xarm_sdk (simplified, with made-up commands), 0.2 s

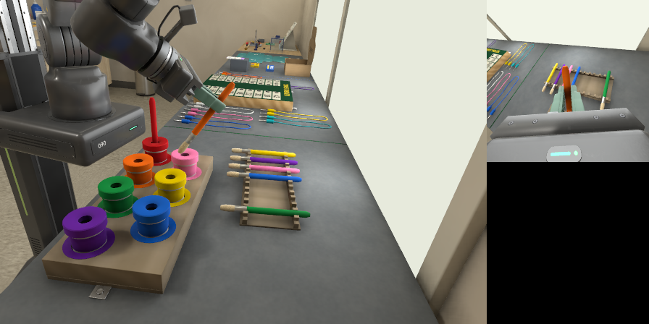R 485 -103 212, 54 58 -61, 62 -76 -18, 11. Camera 693 -635 382, -23 86 -46, 95 30 7
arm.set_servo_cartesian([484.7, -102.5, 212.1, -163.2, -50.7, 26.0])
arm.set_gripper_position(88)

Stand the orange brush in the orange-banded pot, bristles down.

arm.set_servo_cartesian([435.3, -122.1, 226.1, -162.8, -65.0, 29.4])
arm.set_gripper_position(3)
